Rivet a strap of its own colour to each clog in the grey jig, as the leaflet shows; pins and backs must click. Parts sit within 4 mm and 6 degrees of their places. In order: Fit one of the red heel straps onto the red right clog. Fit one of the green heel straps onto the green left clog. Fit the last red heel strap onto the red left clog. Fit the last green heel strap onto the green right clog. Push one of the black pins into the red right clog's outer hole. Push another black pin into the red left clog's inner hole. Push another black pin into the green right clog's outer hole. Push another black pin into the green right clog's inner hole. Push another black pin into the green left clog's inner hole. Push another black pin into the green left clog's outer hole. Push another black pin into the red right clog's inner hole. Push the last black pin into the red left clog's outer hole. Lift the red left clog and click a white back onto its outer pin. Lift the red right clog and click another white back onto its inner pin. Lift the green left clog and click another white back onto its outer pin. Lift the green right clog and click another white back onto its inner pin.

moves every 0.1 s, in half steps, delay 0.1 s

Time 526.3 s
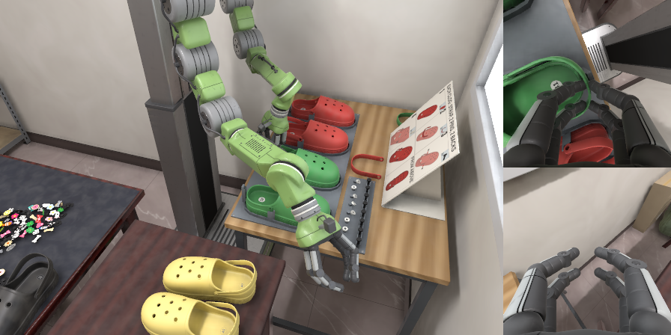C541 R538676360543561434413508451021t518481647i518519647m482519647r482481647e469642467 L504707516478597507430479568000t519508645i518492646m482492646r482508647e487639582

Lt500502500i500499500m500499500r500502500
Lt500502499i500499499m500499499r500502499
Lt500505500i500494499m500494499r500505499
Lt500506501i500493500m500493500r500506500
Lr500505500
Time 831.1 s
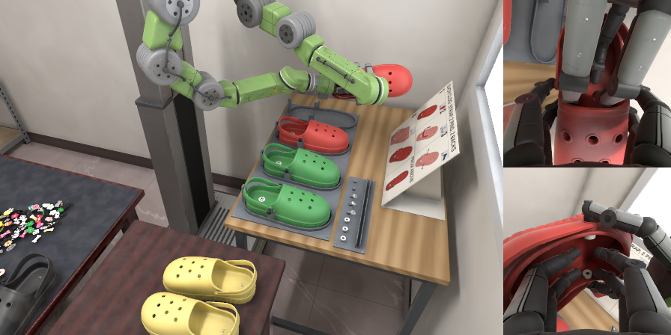C541 R582666546598518510518451415019t518483646i518518646m482518647r482482647e454642503 L588664545517542589490411544111t518573646i518446651m482454652r482561650e525611540

R499498502 Li499578474m499568476r499429485
R501494503t500498501 Li499578474m499568476r499429485
R501490505t500497501 Li499578474m499568476r499429485
R500488507 Li499578474m499568476r499429485
R499488509500500500500 Li499578475m499568477r499429486
R499488509 Li499578475m499568477r499428486
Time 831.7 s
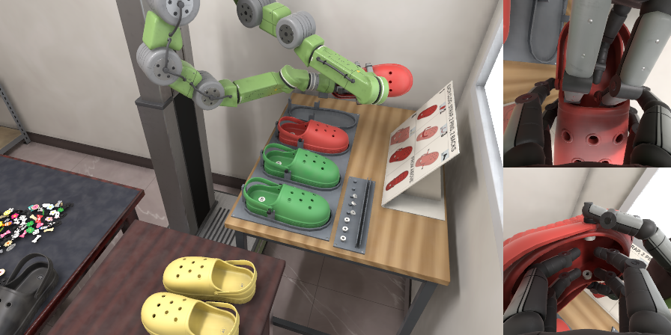C541 R583665547598518510518451415019t518483646i518518646m482518647r482482647e454642504 L588664545517542589490411544111t518573646i518446651m482454652r482561650e525612541

Rm500502501 Li499578475m499567477r499428486
Li499578475m499567477r499428486
Rt500501501i500497500m500498501r500504500 Li499578475m499568477r499429486
Rt500504501i500495500m500495500r500505500 Li499578475m499568477r499429486
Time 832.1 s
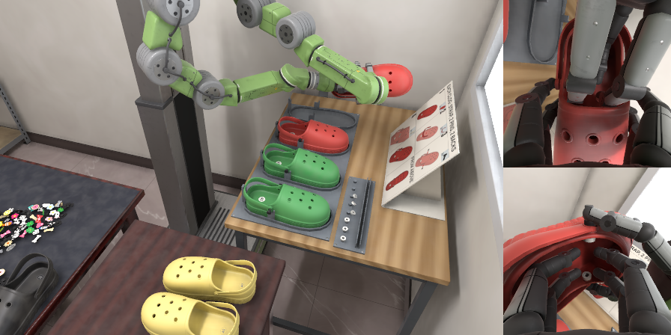C541 R583665547598518510518451415018t518483646i518518646m482517647r482482647e455642504 L588664545517542589491410544111t518573646i518446651m482454652r482561650e525612541

Rt500504500r500505500 Li499578474m499568476r499429485
Rt500506500i500495500m500494500r500505500 L496498500499498497500i499578474m499568476r498429485
R496498502t500506500i500495500m500494500r500505500 Li499578474m499568476r498429485
Rt500505500i500495500m500495500r500505500 Li499578474m499568476r498429485
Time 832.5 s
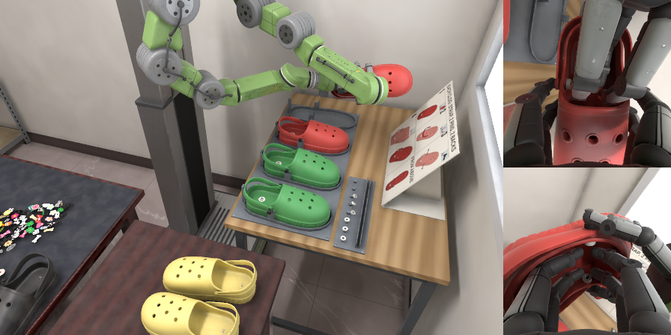C541 R583664547598518510518451415007t518489647i518512647m482512647r482488647e455641504 L588664545517542589490411544111t518573646i518446651m482454652r482561650e525612541

Rt500505500i500495500m500494500r500506500 Li499578474m499568476r498429485
Rt500504500i500495500m500495500r500506500 Li499578474m498568476r498429485
Rt500501499i500499499m500498499r500502499 Li499578474m498568476r498429485
R498502499t500505498i500493497m500492497r500507497 Li499578474m498568476r498429485
